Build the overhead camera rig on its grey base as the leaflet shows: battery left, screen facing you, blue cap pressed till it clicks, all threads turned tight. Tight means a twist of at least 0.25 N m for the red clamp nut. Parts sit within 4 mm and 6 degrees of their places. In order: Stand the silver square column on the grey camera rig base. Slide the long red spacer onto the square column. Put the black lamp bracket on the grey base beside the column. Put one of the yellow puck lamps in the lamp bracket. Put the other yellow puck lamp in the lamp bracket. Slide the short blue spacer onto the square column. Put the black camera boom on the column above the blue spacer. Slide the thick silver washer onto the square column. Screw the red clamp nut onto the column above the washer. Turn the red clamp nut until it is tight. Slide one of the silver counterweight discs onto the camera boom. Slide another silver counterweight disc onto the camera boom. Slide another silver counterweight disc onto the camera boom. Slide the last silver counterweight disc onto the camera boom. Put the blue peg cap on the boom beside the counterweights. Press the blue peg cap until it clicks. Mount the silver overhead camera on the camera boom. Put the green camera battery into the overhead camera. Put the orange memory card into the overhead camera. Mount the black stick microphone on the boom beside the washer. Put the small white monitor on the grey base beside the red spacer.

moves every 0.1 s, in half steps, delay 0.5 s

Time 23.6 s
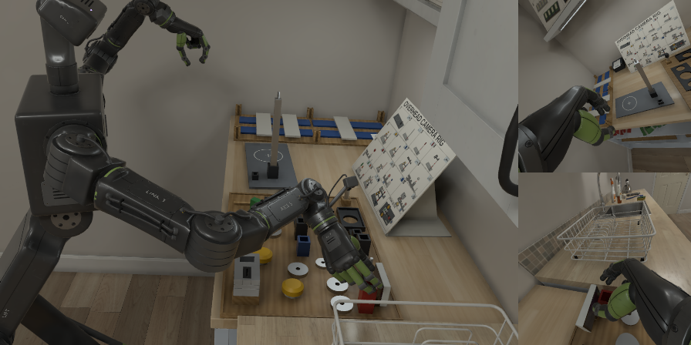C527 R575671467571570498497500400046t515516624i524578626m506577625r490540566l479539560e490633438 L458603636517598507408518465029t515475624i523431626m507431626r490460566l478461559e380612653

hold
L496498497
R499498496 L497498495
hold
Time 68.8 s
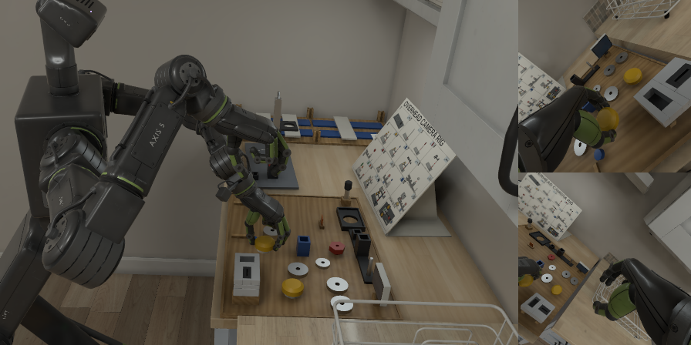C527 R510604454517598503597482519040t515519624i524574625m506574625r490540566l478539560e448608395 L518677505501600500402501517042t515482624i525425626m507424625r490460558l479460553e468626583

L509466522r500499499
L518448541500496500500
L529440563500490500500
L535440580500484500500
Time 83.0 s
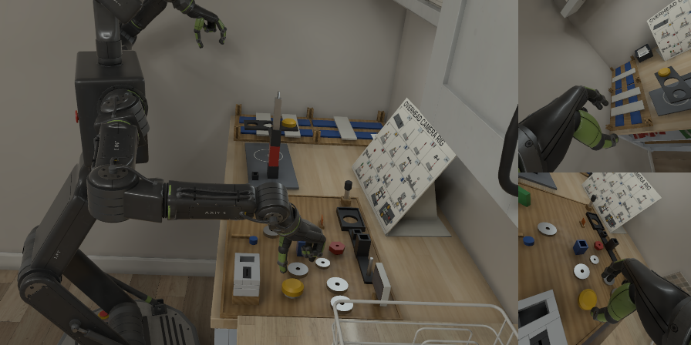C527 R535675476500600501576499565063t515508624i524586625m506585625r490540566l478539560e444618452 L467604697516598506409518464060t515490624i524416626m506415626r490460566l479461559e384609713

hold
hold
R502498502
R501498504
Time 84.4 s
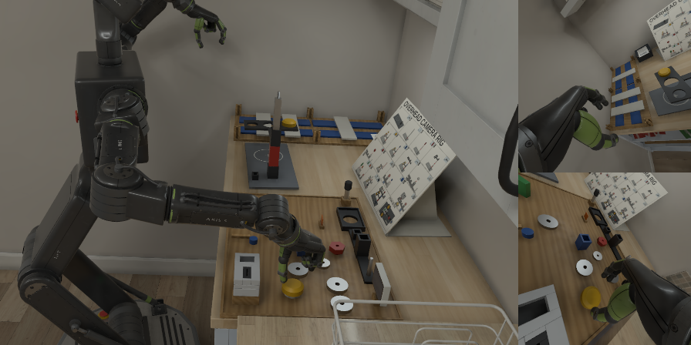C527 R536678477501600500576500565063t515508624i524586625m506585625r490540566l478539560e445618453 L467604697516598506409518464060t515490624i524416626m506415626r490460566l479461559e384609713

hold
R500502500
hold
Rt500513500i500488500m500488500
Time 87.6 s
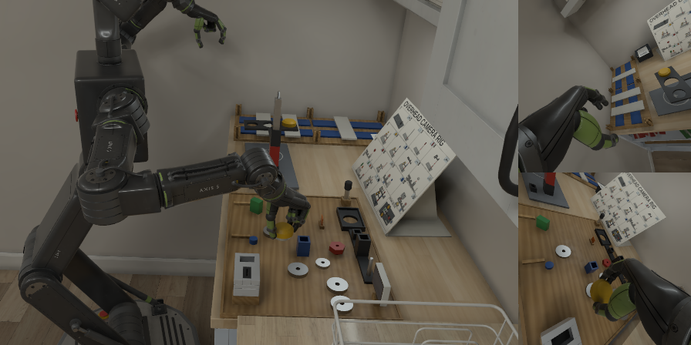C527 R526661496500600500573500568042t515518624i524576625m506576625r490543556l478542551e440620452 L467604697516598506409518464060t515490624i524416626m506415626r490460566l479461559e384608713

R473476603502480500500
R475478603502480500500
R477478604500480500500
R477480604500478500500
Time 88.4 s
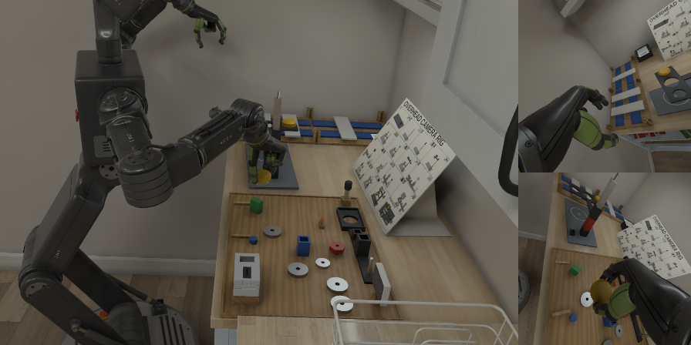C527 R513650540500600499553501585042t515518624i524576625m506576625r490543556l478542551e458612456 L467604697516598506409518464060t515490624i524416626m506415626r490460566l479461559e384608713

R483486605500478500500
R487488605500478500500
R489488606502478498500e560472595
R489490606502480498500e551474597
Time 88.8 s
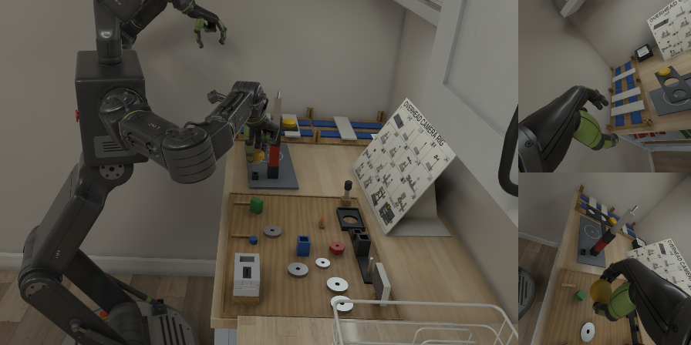C527 R509646563500600498538502593042t515518624i524576625m506576625r490543556l478542551e477605467 L467605698516598506409518464060t515490624i524416626m506415626r490460566l479461559e384608713

R489490604500480500500e545480600
R491492604500480500500e538488603
R495494605502482498500
R497498605502484498500
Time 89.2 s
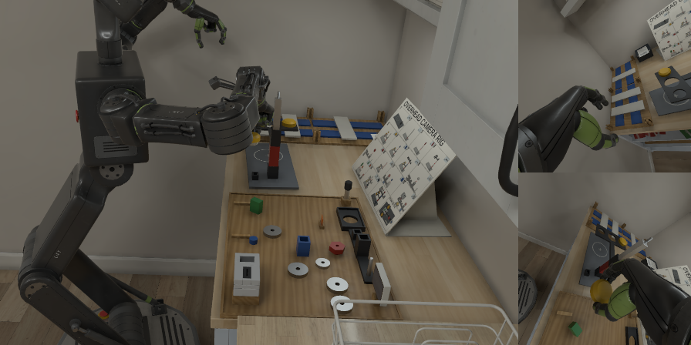C527 R506643589500600497520503598042t515518624i524576625m506576625r490543556l478542551e496596490 L467604698516598506409517464060t515490624i524416626m506415626r490460566l479461559e384608713

R499500603502484500500
R499502603502486500500e509510609
R501508604500488498500e500512609
R506512602500492498500e493516608
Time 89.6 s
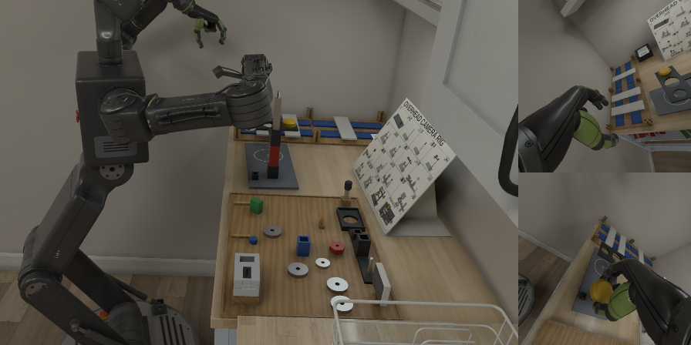C527 R505642610500600497507503600042t515518624i524576625m506576625r490543556l478542551e503593508 L467605698516598506409517464060t515490624i524416626m506415626r490460566l479461559e384609713

R507520596502496500500e488524601
R509530584e484526589
R508538562502500498500
R507544532
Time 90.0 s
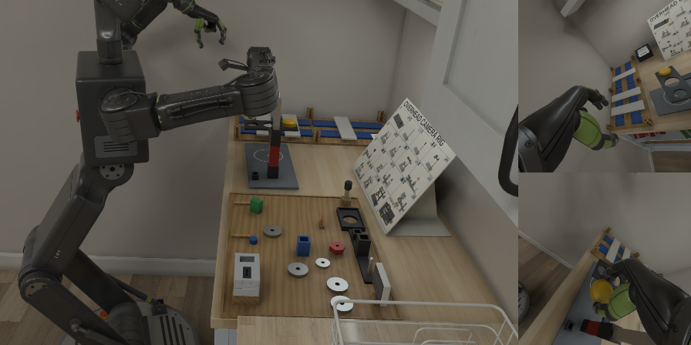C527 R505644637501600497494503600042t515518624i524576625m506576625r490543556l478542551e507595538 L467604698516598506409517464060t515490624i524416626m506415626r490460566l479461559e384608713

R505534509
R502516498
hold
hold
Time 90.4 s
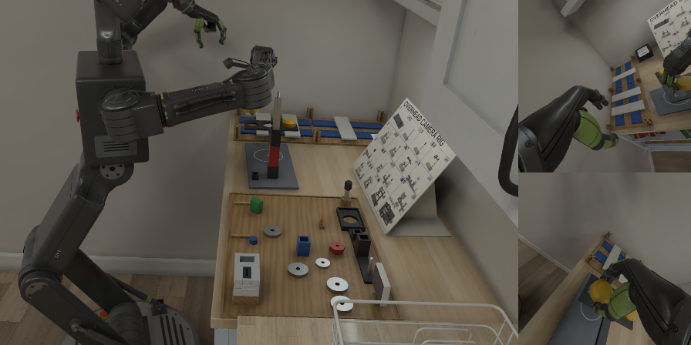C527 R506649654500600497492503600042t515518624i524576625m506576625r490543556l478542551e505599554 L467605698516598506409518464060t515490624i524416626m506415626r490460566l479461559e384608713

hold
hold
R499496496
R499496494
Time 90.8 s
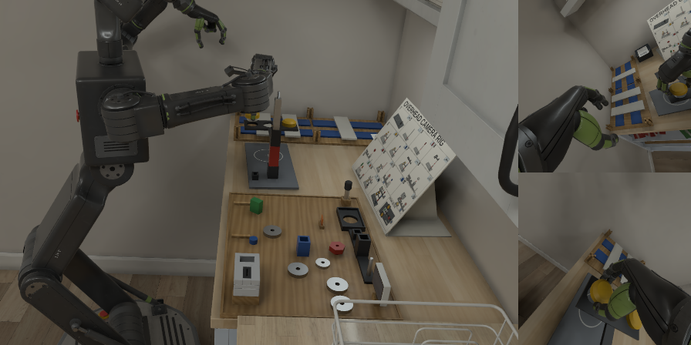C527 R507655657501600498492503600042t515518624i524576625m506576625r490543556l478542551e504603558 L467604698516598506408518464060t515490624i524416626m506415626r490460566l479461559e384608713

hold
hold
R497498495
hold
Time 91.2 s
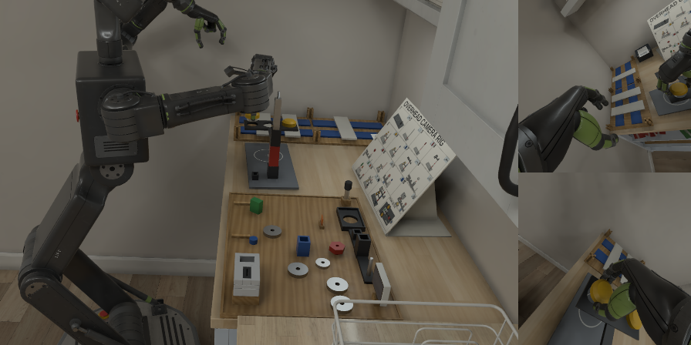C527 R507655657501600498492503600042t515518624i524576625m506576625r490543556l478542551e504603558 L467605698516598506409518464060t515490624i524416626m506415626r490460566l479461559e384608713

hold
R500502498
R500506498502500502500
R500508498
R500508498
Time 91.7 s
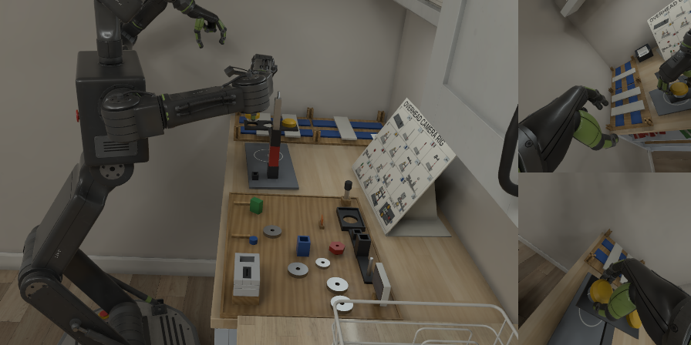C527 R506655657501600498492502600042t515518624i524576625m506576625r490543556l478542551e504603558 L467604698516598506409517464060t515490624i524416626m506415626r490460566l479461559e384608713

R498510498502500500500
R498510498
R499508496
R499508496
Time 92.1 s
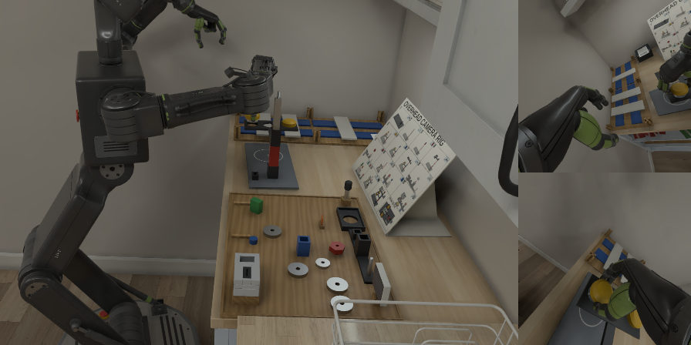C527 R507656657500600498492502600042t515518624i524576625m506576625r490543556l478542551e504604558 L467604698516598506409518464060t515490624i524416626m506415626r490460566l479461559e384608713

R499510496
R498510498
R498508498
R498498498
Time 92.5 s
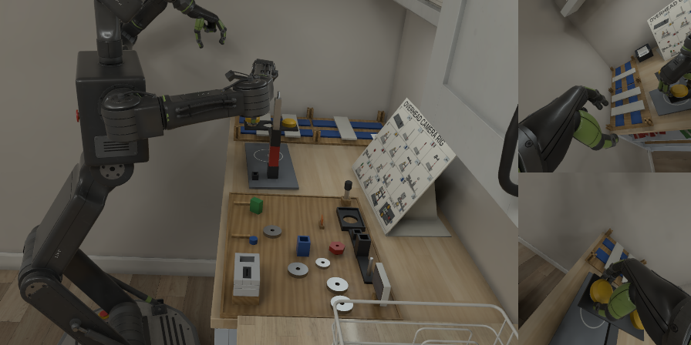C527 R507659657500600499492501600042t515518624i524576625m506576625r490543556l478542551e505606558 L467604698516598506409517464060t515490624i524416626m506415626r490460566l479461559e384608713

hold
hold
hold
hold
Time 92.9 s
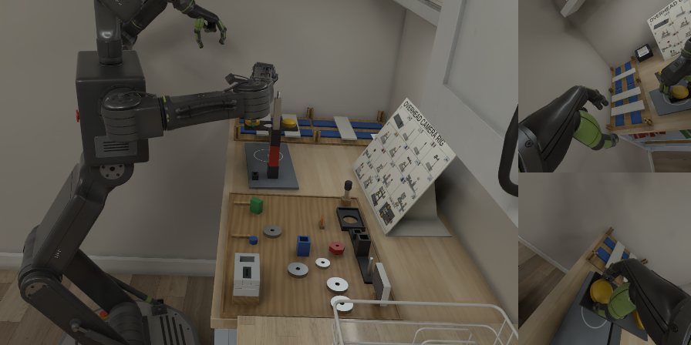C527 R507661657499600499492501600042t515518624i524576625m506575625r490543556l478542551e505608558 L467604698516598506409518464060t515490624i524416626m506415626r490460566l479461559e384608713

hold
Rt502526494i499486498m500487496
Rt501512498i499494499m500494498
Rt500499500i500501500m500501500
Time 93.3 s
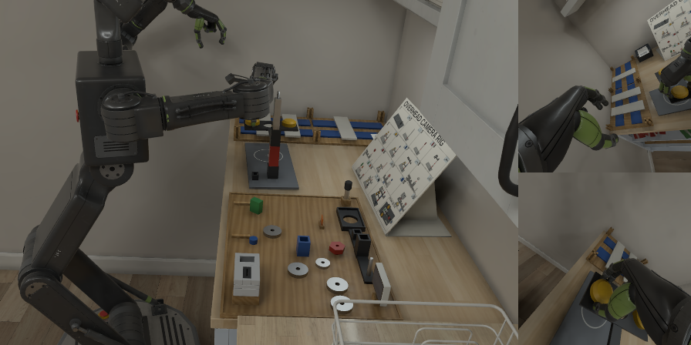C527 R507661657499600499492501600042t515518624i524576625m506575625r490543556l478542551e505608558 L467605698516598506409517464060t515490624i524416626m506415626r490460566l479461559e384608713

Rt500497500i500503500m500502500
Rt500496500i500504500m500504500
Rt500491500i500508500m500508500r500499502l500499501
Rt500491500i500506500r500498506l501498505
Rt500492500i500502500m500503500r500499505l500499504
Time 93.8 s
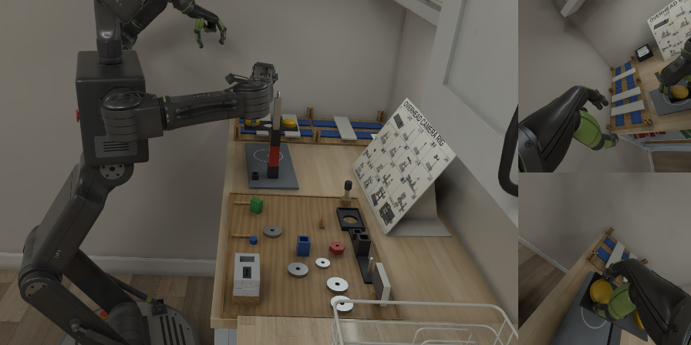C527 R507661657500600499492501600044t515518624i524576625m506576625r490543556l478542551e505608558 L467604698516598506409518464060t515490624i524416626m506415626r490460566l479461559e384608713

Rt500498500r500499503l501498504
R498478498t500502500r500500502l501498503
R497450495l501499503
R491446470500502500500r500500502
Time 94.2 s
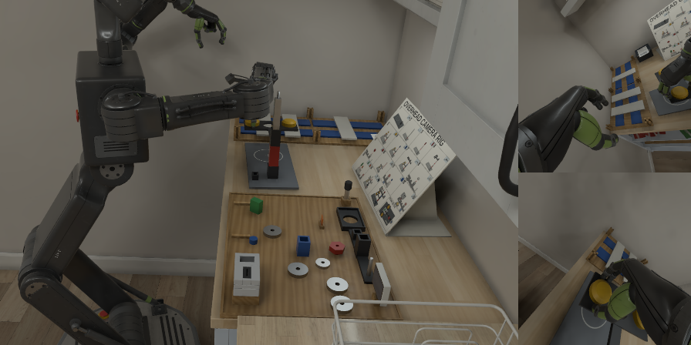C527 R507661657500600499492501600060t515510624i524584626m506584625r490542558l478541553e505608558 L467604698516598506409518464060t515490624i524416626m506415626r490460566l479461559e384608713

R480462434500506502500t500503500i500498500m500497500r500499504l500501502
R479480407501514504500t500506500i500495500m500495500e517466410
R480492396501520506500m500495500
R483500392499526508500t500502500i500499500m500499500
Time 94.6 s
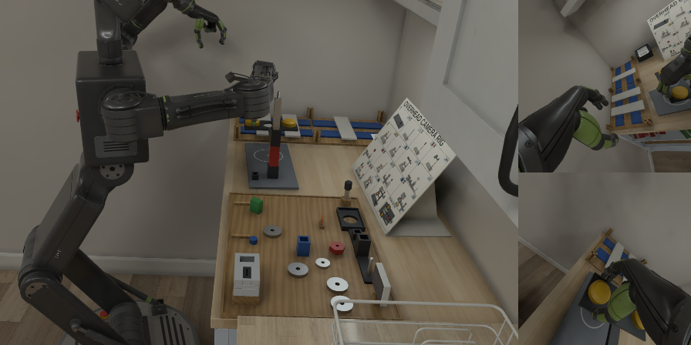C527 R507658657500600499492501600061t515508624i524584626m506584625r490541562l479538557e505607558 L467605698516598506409517464060t515490624i524416626m506415626r490460566l479461559e384608713

R487502393500528510500t500509500i499496500m500496499r500500499l500500499
R491504393500530512500t500501500i500499500m500499500r499500500l500500501e493490394
R498508390500532512500t500507499i500495499m500495499r500500499l500500499e485492394
R501508391502534511500t500498500i501500500m500500501r500500501l500500501e477500393
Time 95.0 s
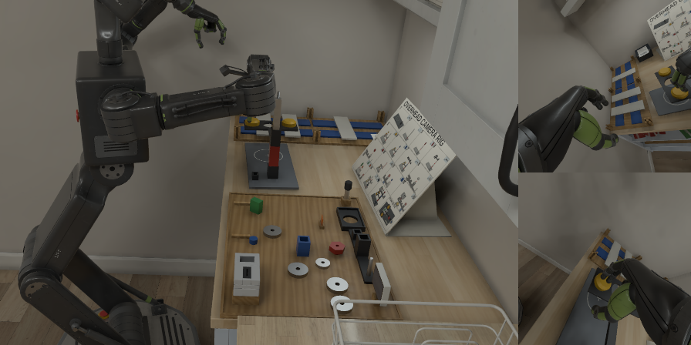C527 R503651643498600500500500600053t515513624i524580626m506580626r490540566l479539559e507600545 L467605698516598506409517464060t515490624i524416626m506415626r490460566l479461559e384608713

R505508391502536511500i500501500m500501500e469508390
R509510394504536511500e461512392
R510512398504534511500
R514512401505534509500t500499500
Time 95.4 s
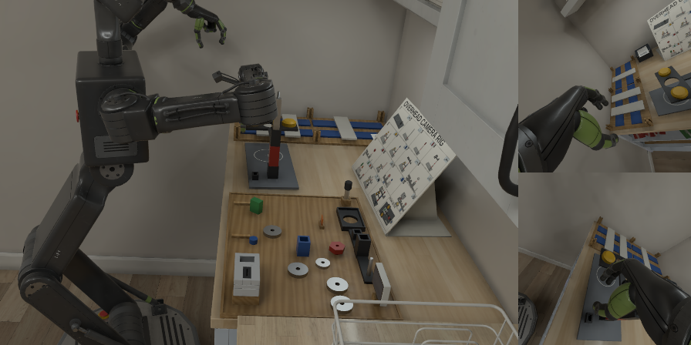C527 R501652620490600502521500598045t515518624i524578626m506578625r490540566l479539559e507596521 L467604698516598506409518464060t515490624i524416626m506415626r490460566l479461559e384608713

R518512404505534509500
R522514404507534509500
R524516405507534509500
R525516407507536509500
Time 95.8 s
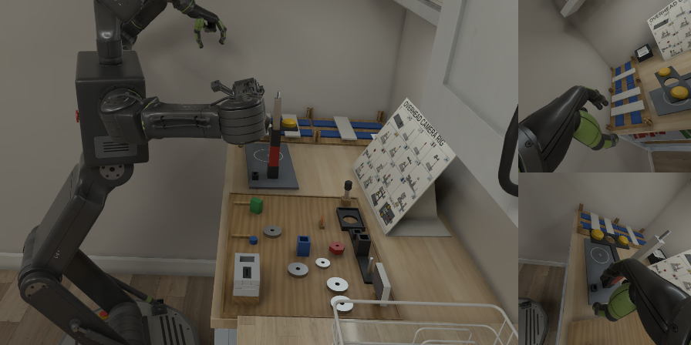C527 R502654597484598509547500589046t515517624i524578625m506578625r490540567l478539560e500598497 L467604698516598506409518464060t515490624i524416626m506415626r490460566l479461559e384609713

R529516407507536507500
R533518408507534507500
R535518408509534506500
R539520407509534506500
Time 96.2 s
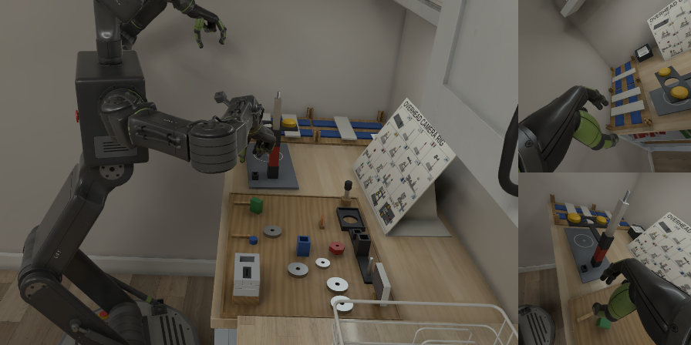C527 R507658574480596520570500571047t515516624i524578625m506578625r490540567l478539560e483606472 L467604698516598506409518464060t515490624i524416626m506415626r490460566l479461559e384609713

R545520408510534504500
R549522409510534504500
R553524409510534504500
R557526414508532503500
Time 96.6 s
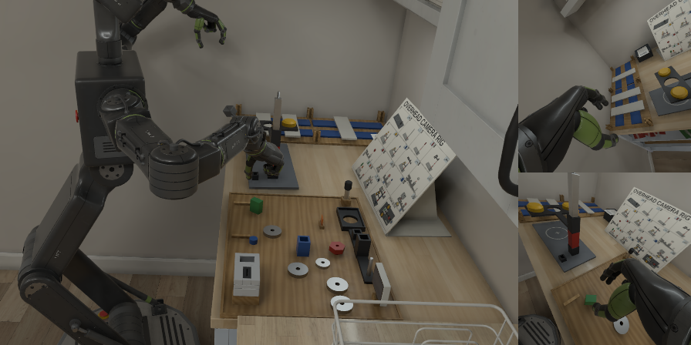C527 R515662555482593531587500550047t515516624i524578625m506578625r490540567l478539560e466612459 L467604698516598506409518464060t515490624i524416626m506415626r490460566l479461559e384608713

R560526419508530501500
R563526425508526499500
R560528433506522499500
R546528453504516501500
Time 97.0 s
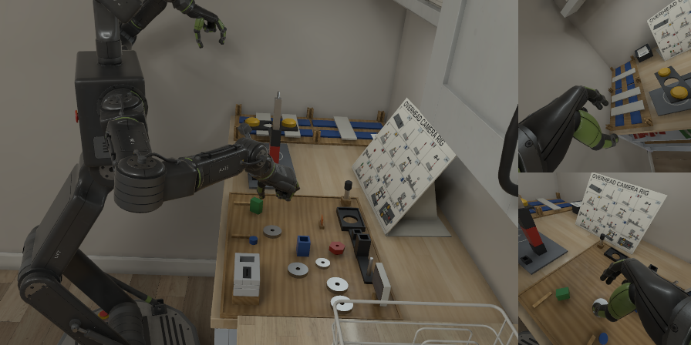C527 R524666537487590541596500529047t515516624i524578625m506578625r490540567l478539560e455615455 L467604697516598506409518464060t515490624i524416626m506415626r490460566l479461559e384608713

R529530472502510500500
R514520488
R503506496
hold
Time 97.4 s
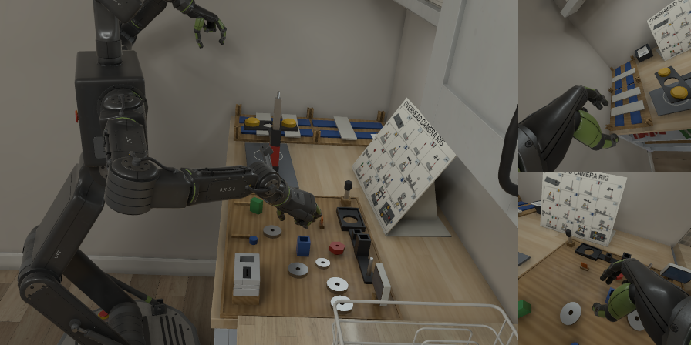C527 R540673519497587549600500507047t515516624i524578625m506578625r490540567l478539560e453615454 L467604697516598506409518464060t515490624i524416626m506415626r490460566l479461559e384608713

hold
hold
hold
hold
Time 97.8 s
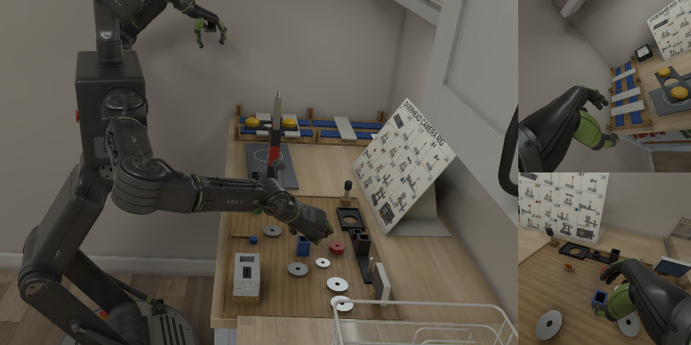C527 R544678515498587550600500502047t515516624i524578625m506578625r490540567l478539560e455615455 L467604697516598506409518464060t515490624i524416626m506415626r490460566l479461559e384608713

R499498504
hold
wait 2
R498512500502500500500
R496526497
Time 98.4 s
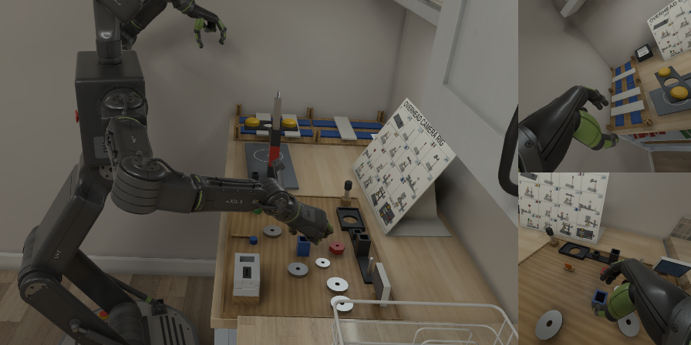C527 R544677515499587550600500502047t515516624i524578625m506578625r490540567l478539560e455615455 L467604697516598506409518464060t515490624i524416626m506415626r490460566l479461559e384608713

R496534497
R498534500
R498528500500502500500
R498520500
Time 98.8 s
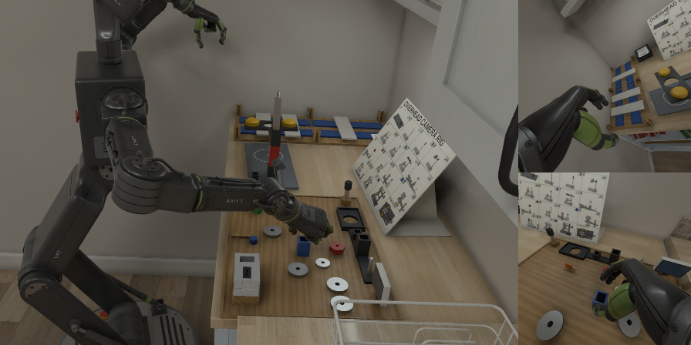C527 R544677515499587550600500502047t515516624i524578625m506578625r490540567l478539560e455615455 L467604697516598506409518464060t515490624i524416626m506415626r490460566l479461559e384608713

R498510502
hold
R500498500
Rt500506500i500494500m500494500
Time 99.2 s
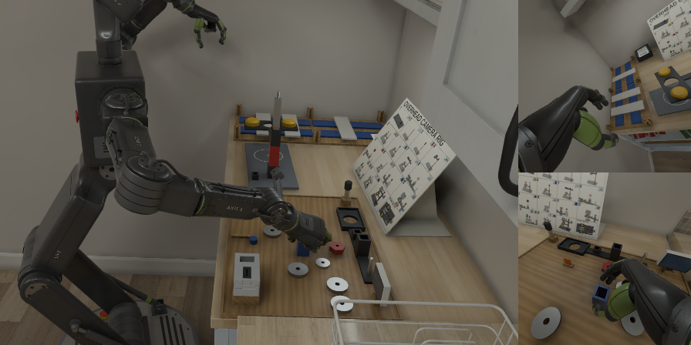C527 R544684515498586551600500502047t515516624i524578625m506578625r490540567l478539560e457616456 L467604697516598506409518464060t515490624i524416626m506415626r490460566l479461559e384608713

Rt500512500i500488500m500488500
R498498500i500488500m500488500
Ri500489500m500489500
Rt500505499i499498499m500498499r500500499l500500499
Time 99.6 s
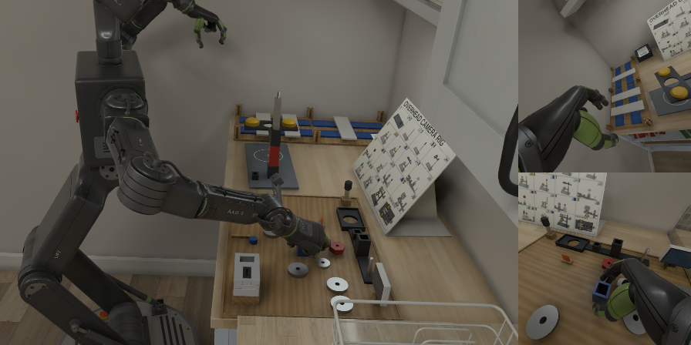C527 R543687515499586551600501501047t515516624i524578625m506578625r490540567l478539560e458616456 L467604697516598506409518464060t515490624i524416626m506415626r490460566l479461559e384608713

Rt501517495i499495498m500495497r500500497l501500497
Rt503528490i498490496m499491495
Rm499489495r500500497l501500497
R500496500t503526491i498484495m499485494r500500497
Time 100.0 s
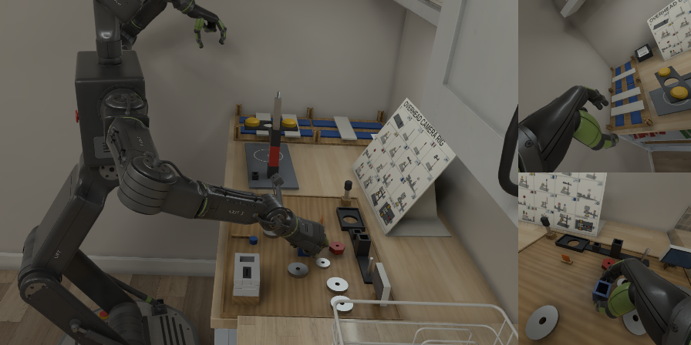C527 R544687515499586551600501502028t515525624i524568626m506568625r490540567l478539560e458616456 L467604697516598506409518464060t515490624i524416626m506415626r490460566l479461559e384608713

R498486500r500500497l500500498
R498472500t502525491r500500497l500500498
R498462500t502526491m500486495r500500497l500501498
R498456500
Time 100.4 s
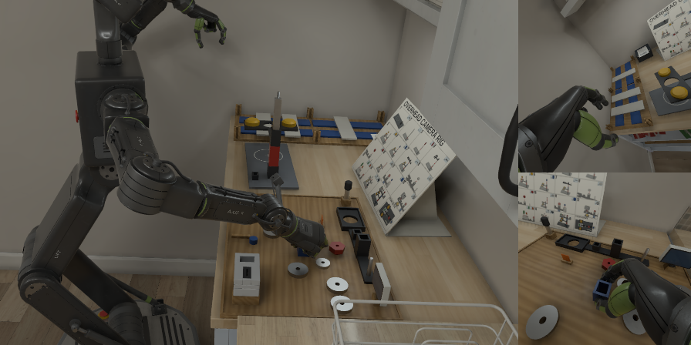C527 R543687515499586551600501502026t515527624i524568625m506568625r490540564l479539558e458616456 L467604697516598506409518464060t515490624i524416626m506415626r490460566l479461559e384608713

R498458500r500501498l500501498
R498468502
R500482500
R500492500i498485496r499501498l500501499
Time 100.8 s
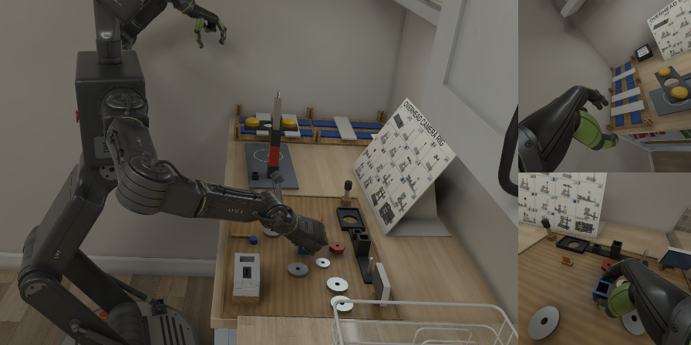C527 R543685515499586551600501501025t515527624i523567625m506567625r490540561l479539555e457616456 L467604697516598506409518464060t515490624i524416626m506415626r490460566l479461559e384608713

hold
hold
R496474512500498500500r500502499l500500499
R494452527500494500500
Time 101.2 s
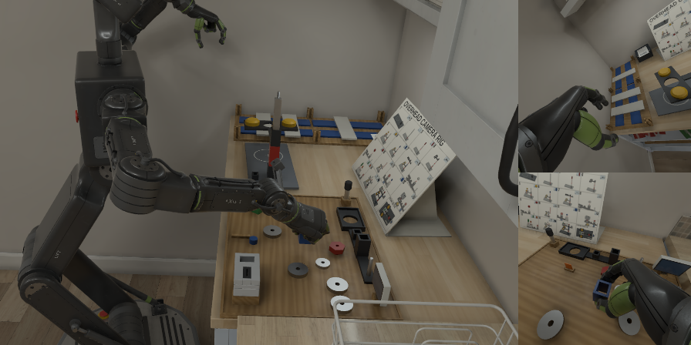C527 R543677515499586551600501501025t515527624i524567625m507567625r491540558l479541552e455615455 L467604697516598506409518464060t515490624i524416626m506415626r490460566l479461559e384608713

R492436549500484500500
R489432569500474500500
R487430579500468500500
R487434579500464500500
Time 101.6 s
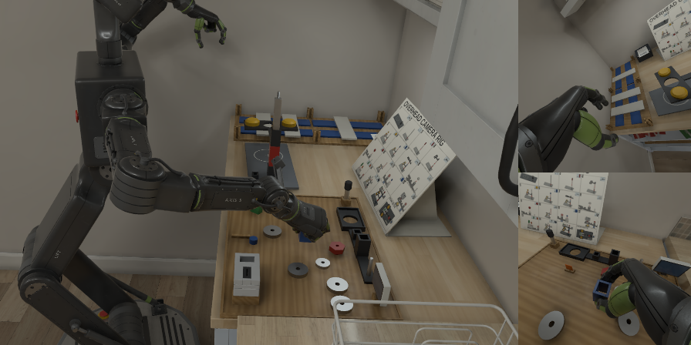C527 R544676515499586551600501502025t515527624i523567626m507567625r490541556l478542551e454615455 L467604697516598506409518464060t515490624i524416626m506415626r490460566l479461559e384608713

R489438577500462500500
R490442575500462500500
R488446571502462500500e554480531
R489448569502464500500e555476535
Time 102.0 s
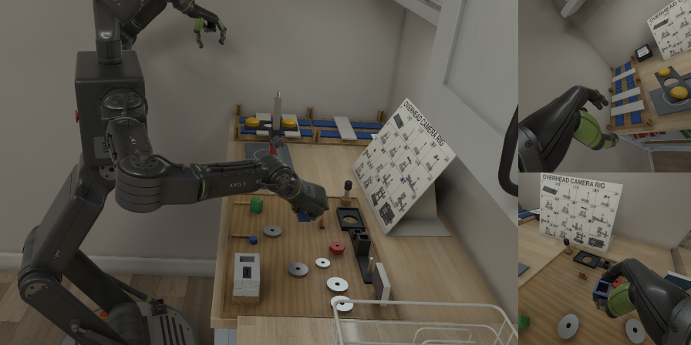C527 R541662527492586550599501516025t515527624i523567626m507567625r490543556l478542551e459614456 L467604697516598506409518464060t515490624i524416626m506415626r490460566l479461559e384608713

R489450569500464500500
R487454567500462500500
R489452567502462500500
R489454565500464500500
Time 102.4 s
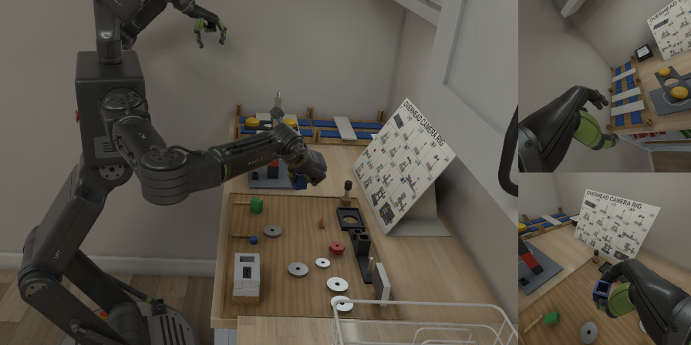C527 R539649544478586545590501543025t515527624i523567626m507567625r490543556l478542551e471611462 L467604698516598506409518464060t515490624i524416626m506415626r490460566l479461559e384608713

R489454567500464500500
R487454567502464500500
R487454569502464500500e548476567
R487454569500464498500
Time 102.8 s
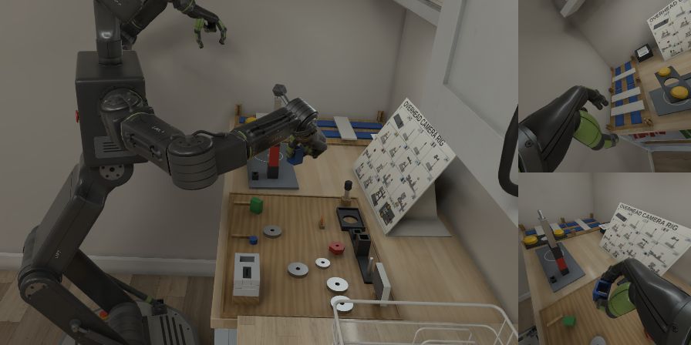C527 R536640557467586539577501563025t515527624i523567626m507567625r490543556l478542551e480608469 L467604698516598506409518464060t515490624i524416626m506415626r490460566l479461559e384608713

R488454571500464498500
R486454573500464500500
R486454577500462500500
R485452583500462500500
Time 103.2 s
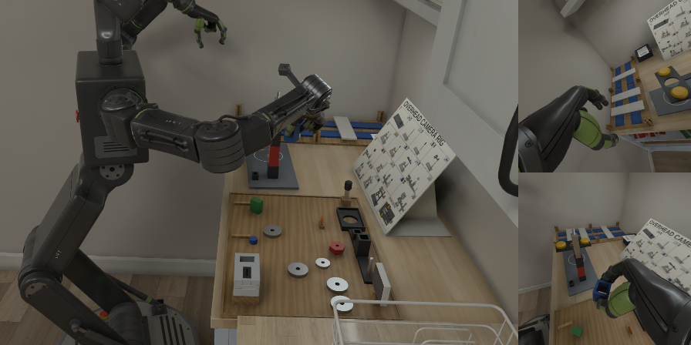C527 R534630573457586527554501584025t515527624i523567626m507567625r490543556l478542551e495603485 L467604698516598506409517464060t515490624i524416626m506415626r490460566l479461559e384609713

R484452589500464500500e522470625
R483452590502466500500e511466633
R482460588500472500500
R483472580500478500500
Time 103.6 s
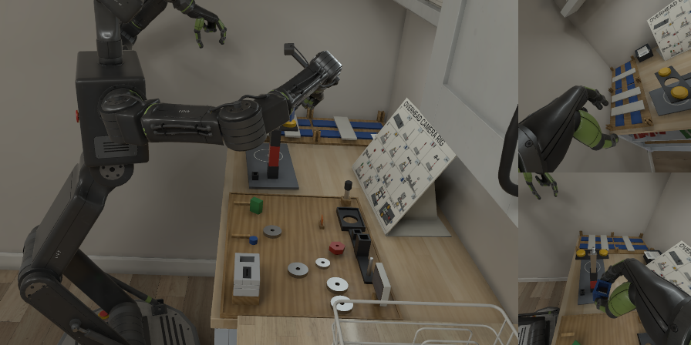C527 R531621587452586516532501595025t515527624i523567626m507567625r490543556l478542551e502599499 L467604698516598506409518464060t515490624i524416626m506415626r490460566l479461559e384609713

R487496555500486500500
R494516527
R499516508
hold
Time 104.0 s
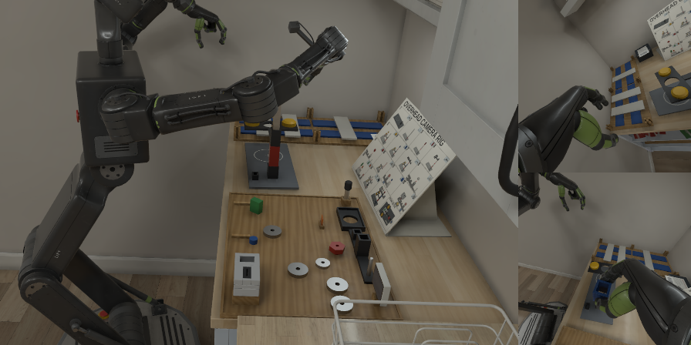C527 R528610608449586501502500600025t515527624i523567626m507567625r490543556l478542551e507592533 L467604698516598506409517464060t515490624i524416626m506415626r490460566l479461559e384609713

hold
hold
hold
hold
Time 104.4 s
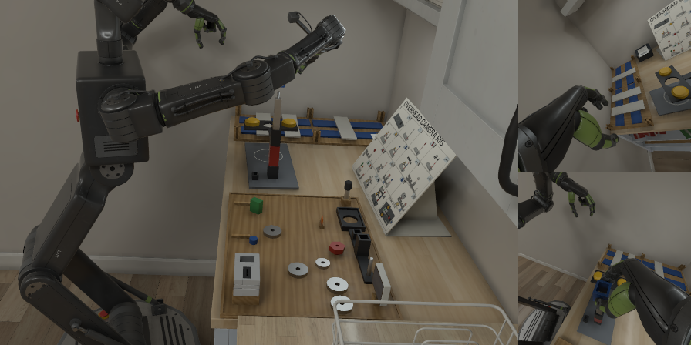C527 R526610619449586496493501600025t515527624i523567626m507567625r490543556l478542551e506592544 L467605698516598506409517464060t515490624i524416626m506415626r490460566l479461559e384608713

R497498493
hold
hold
hold
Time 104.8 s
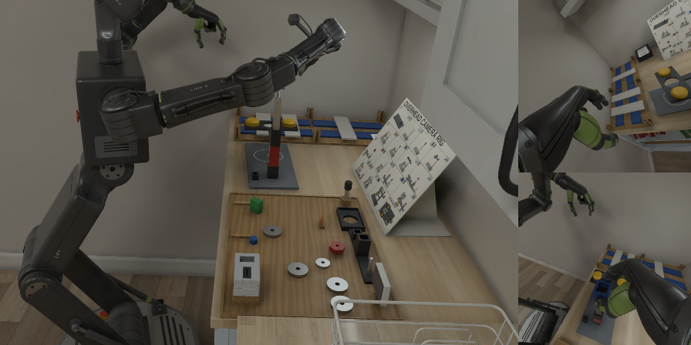C527 R526611619449586496494501600025t515527624i523567626m507567625r490543556l478542551e506592544 L467604698516598506409518464060t515490624i524416626m506415626r490460566l479461559e384608713

R496498497
hold
R498500498
R500506498
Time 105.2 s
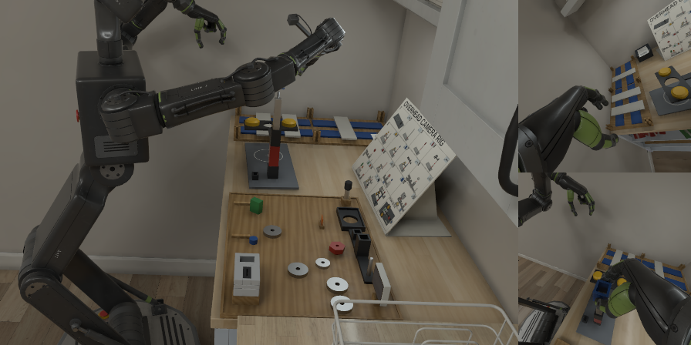C527 R526611619450586496494501600025t515527624i523567626m507567625r490543556l478542551e506592544 L467605698516598506409517464060t515490624i524416626m506415626r490460566l479461559e384608713

R500508500
R498508500
R498508498502502500500
R499510496
